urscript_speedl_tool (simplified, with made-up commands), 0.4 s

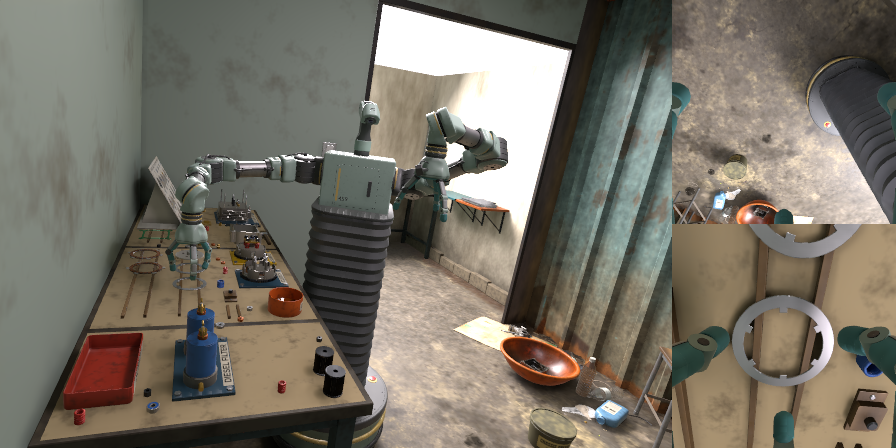R -387 493 1185, 2 100 0, 100 -2 -6, 90, tips 0 -53 147, 46 26 147, -46 26 147. L 282 207 1136, 0 100 0, -99 0 10, 142, tips 0 82 147, 71 -41 147, -71 -41 147. Base. Camera 550, 3 24 97, 99 -13 0

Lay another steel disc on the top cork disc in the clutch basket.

right: speedl(in_tool([-0.002, -0.001, 0.033, 0.00, 0.00, 0.00]), a=5)
right: rq_move(93)
right: set_thumb([0.000, 0.000, 0.000])
right: set_index([0.000, 0.000, 0.000])
right: set_middle([0.000, 0.000, 0.000])
left: speedl(in_tool([0.000, 0.000, 0.000, 0.00, 0.00, 0.00]), a=5)
left: rq_move(0)
left: set_thumb([0.000, 0.000, 0.000])
left: set_index([0.000, 0.000, 0.000])
left: set_middle([0.000, 0.000, 0.000])
set_base([0.000, 0.000, 0.000])
